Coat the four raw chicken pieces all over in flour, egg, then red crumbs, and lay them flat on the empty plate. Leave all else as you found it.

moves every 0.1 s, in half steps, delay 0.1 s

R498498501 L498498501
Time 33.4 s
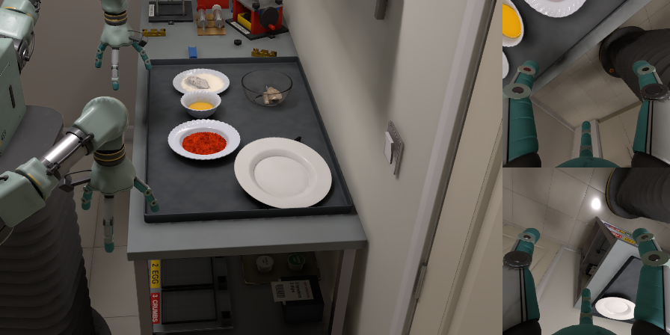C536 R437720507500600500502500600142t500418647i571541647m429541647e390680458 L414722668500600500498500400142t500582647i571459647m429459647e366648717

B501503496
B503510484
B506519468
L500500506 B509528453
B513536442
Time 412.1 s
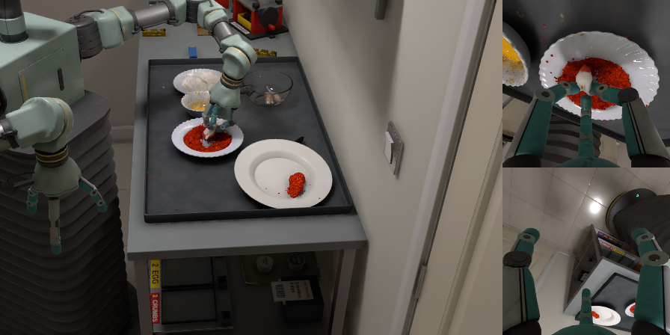C536 R410721505500600500495500600142t500418647i571541647m429541647e345677483 L480762663476597507589525461014t500516646i515490647m490494645e463692721

L493498511576464420500
L492500513576462420500
L494500513574464420500
L494502513568468426500e556484315
L495502510559472436500e539492320
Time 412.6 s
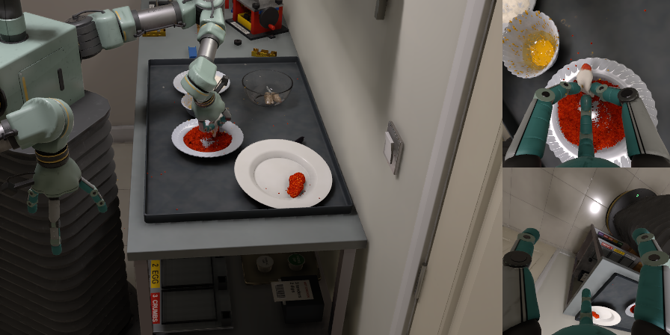C536 R410721505500600500495500600142t500418647i571541647m429541647e345677483 L480763667519580556598485489014t500515646i514490647m490494645e475686698

L496502506542480454500e522494358
L495504497525488473500i496504498
L492508490
L488512483
L489514479t500499499i498503498m499499500
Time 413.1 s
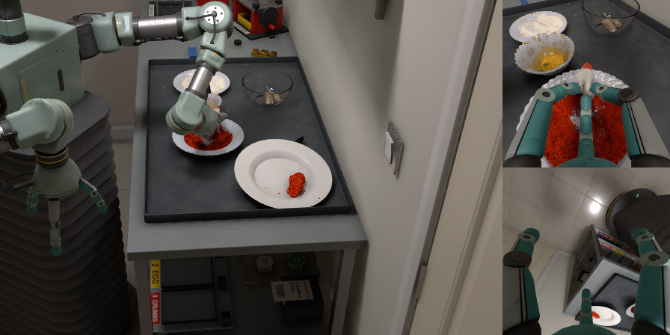C536 R410721505500600500495500600142t500418647i571541647m429541647e345677483 L480763668531553579591458493014t500515646i514490647m490494645e480685672

L490512476t500503500i502501499m495497501
L490506476496500501500t500505500i504500500m492496501
L490500476494500502500t500504500i504500500m493496501
L490494476492500503500t500503500m496498501
L488492477491500503500t500505500i504499500m495497501
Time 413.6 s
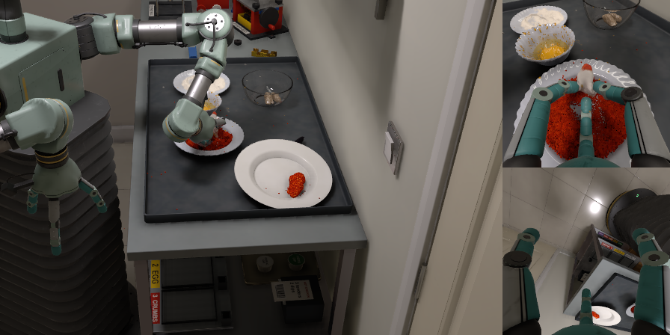C536 R410721505500600500495500600142t500418647i571541647m429541647e345677483 L478765663530554579591458494025t500521647i518489647m483490646e480688667

L487492475487500504500t500511500i510496500m492495501
L487492473481500506500t500511499i510495499
L485490469473500509500t500505500i505497500m495497500
L485486467465500514500t500499500i500499500
L486474465463500515500
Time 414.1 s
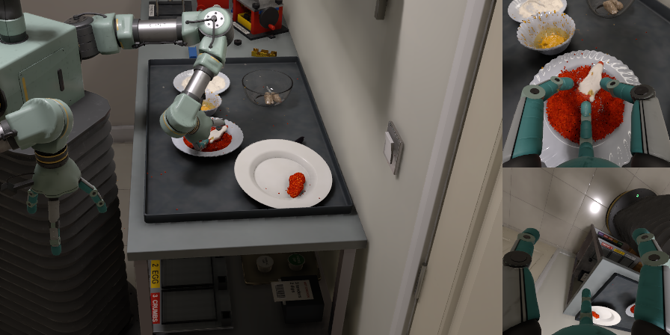C536 R410721505500600500495500600142t500418647i571541647m429541647e345677483 L475764657528563573592461498046t500533646i528485646m475485647e480687669

L487466467463500515500t500504500i504497500m494497500
L490462478453500518500t500506500i506497500m494497500
L496464495438500523500i505497500
L503474514420500531500
L508484529410500534500t500501500
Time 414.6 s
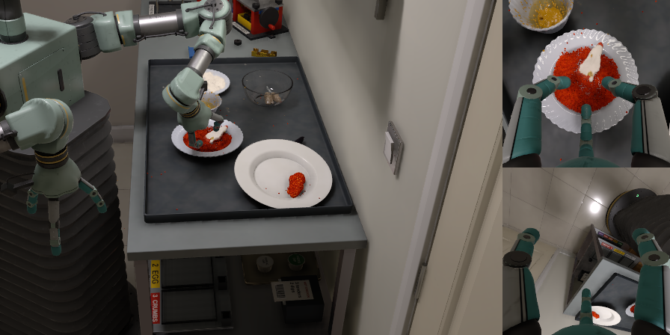C536 R410721505500600500495500600142t500418647i571541647m429541647e345677483 L473759651519584550596474508055t500536647i531482646m469482647e478686685

L509492533419498529500
L510494528436498522500
L505496515461498511500
L502496506481500506500
hold
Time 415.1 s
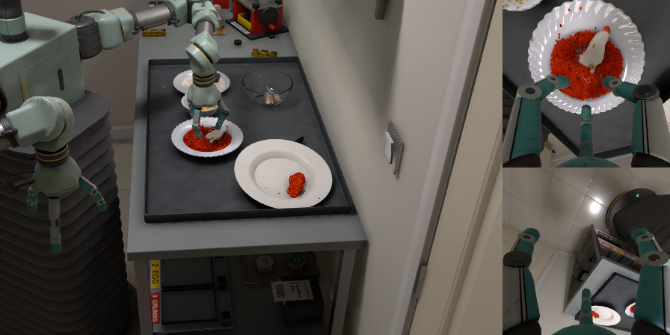C536 R410720506500600500495500600142t500418647i571541647m429541647e345677483 L474758654501600503599499516057t500537647i532482647m468482647e463694722

L497498499498500501500
L498498501
hold
hold
hold
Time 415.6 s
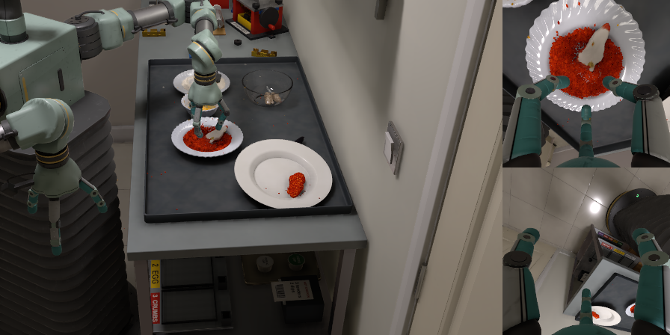C536 R410721505500600500495500600142t500418647i571541647m429541647e345677483 L474758654500600500599500516057t500537647i532481647m468482647e462695723

hold
L498498501
hold
hold
hold
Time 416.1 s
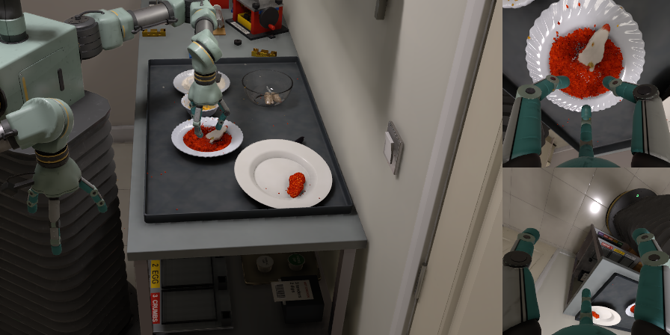C536 R410721505500600500495500600142t500418647i571541647m429541647e345677483 L474758654500600500599500516057t500537647i532482647m468482647e462694723

hold
hold
hold
L503502508498508501500t500499500i498501500m502501500
L510508516495518504500t500498499i497502499m504502499
